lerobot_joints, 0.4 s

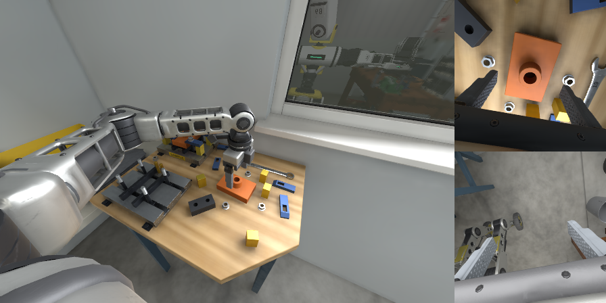R joints 116 101 -93 125 -81 111 -150, 269 -419 206, 0 0 -100, -7 -100 0, 110. L joints 79 39 -82 97 81 -92 142, 460 162 77, 0 0 -100, 100 -9 0, 96. Torso joints 431. Base. Camera 118 37 457, 71 34 -61, 43 -90 0
{"right_j1.pos": 116.1, "right_j2.pos": 100.6, "right_j3.pos": -93.2, "right_j4.pos": 124.6, "right_j5.pos": -80.7, "right_j6.pos": 110.8, "right_j7.pos": -149.9, "right_grip.pos": 100, "left_j1.pos": 78.7, "left_j2.pos": 39.0, "left_j3.pos": -82.0, "left_j4.pos": 97.4, "left_j5.pos": 81.4, "left_j6.pos": -92.1, "left_j7.pos": 142.4, "left_grip.pos": 88, "t1.pos": 430.6, "forward.pos": 0.0, "left.pos": 0.0, "turn_left.pos": 0.0}

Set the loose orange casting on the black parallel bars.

{"right_j1.pos": 116.1, "right_j2.pos": 100.6, "right_j3.pos": -93.2, "right_j4.pos": 124.5, "right_j5.pos": -80.7, "right_j6.pos": 110.8, "right_j7.pos": -149.9, "right_grip.pos": 100, "left_j1.pos": 75.6, "left_j2.pos": 39.0, "left_j3.pos": -83.1, "left_j4.pos": 96.7, "left_j5.pos": 78.7, "left_j6.pos": -89.1, "left_j7.pos": 141.7, "left_grip.pos": 88, "t1.pos": 430.6, "forward.pos": -0.2, "left.pos": 0.0, "turn_left.pos": 0.0}
